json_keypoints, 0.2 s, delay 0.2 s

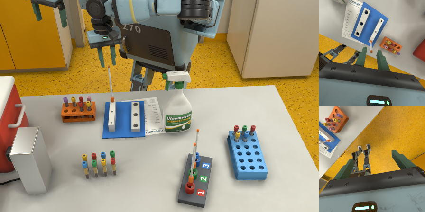R 338 -269 303, 0 0 -100, 0 -100 0, 110. L 404 17 234, 11 10 -99, 69 -73 0, 30. Base. Camera 1258 617 960, -67 -31 -67, -42 91 0
{"right": {"points": [338.0, -268.9, 423.2, 338.5, -203.9, 303.3, 338.5, -333.9, 303.2]}, "left": {"points": [391.6, 5.1, 352.7, 421.3, -0.9, 233.9, 387.1, 35.4, 234.0]}, "base": [0.0, 0.0, 0.000]}

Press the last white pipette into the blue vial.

{"right": {"points": [338.2, -268.7, 423.2, 338.6, -203.7, 303.2, 338.6, -333.7, 303.1]}, "left": {"points": [391.6, 5.2, 344.9, 421.3, -1.0, 226.1, 387.1, 35.3, 226.2]}, "base": [-0.1, 0.1, 0.000]}
